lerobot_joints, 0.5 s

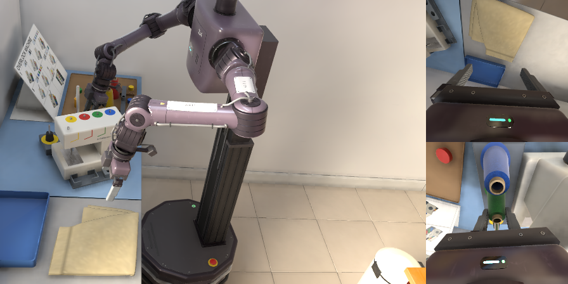R joints 29 48 -52 98 -55 -40 87, 486 -191 133, 32 12 -94, -35 94 0, 37. L joints 118 80 -125 103 -67 3 113, 479 408 320, 24 -10 -97, 1 99 -10, 110. Torso joints 871. Base. Camera 627 1388 1282, -33 -72 -61, -94 28 18
{"right_j1.pos": 28.7, "right_j2.pos": 47.7, "right_j3.pos": -51.6, "right_j4.pos": 98.5, "right_j5.pos": -54.9, "right_j6.pos": -40.0, "right_j7.pos": 87.1, "right_grip.pos": 34, "left_j1.pos": 118.0, "left_j2.pos": 80.2, "left_j3.pos": -124.6, "left_j4.pos": 103.3, "left_j5.pos": -67.0, "left_j6.pos": 3.2, "left_j7.pos": 112.6, "left_grip.pos": 100, "t1.pos": 870.5, "forward.pos": 0.0, "left.pos": 0.0, "turn_left.pos": 0.0}

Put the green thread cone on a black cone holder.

{"right_j1.pos": 28.7, "right_j2.pos": 47.6, "right_j3.pos": -51.7, "right_j4.pos": 98.2, "right_j5.pos": -54.8, "right_j6.pos": -40.0, "right_j7.pos": 86.8, "right_grip.pos": 47, "left_j1.pos": 118.0, "left_j2.pos": 80.2, "left_j3.pos": -124.6, "left_j4.pos": 103.3, "left_j5.pos": -66.9, "left_j6.pos": 3.2, "left_j7.pos": 112.6, "left_grip.pos": 100, "t1.pos": 870.6, "forward.pos": -0.1, "left.pos": 0.0, "turn_left.pos": 0.0}
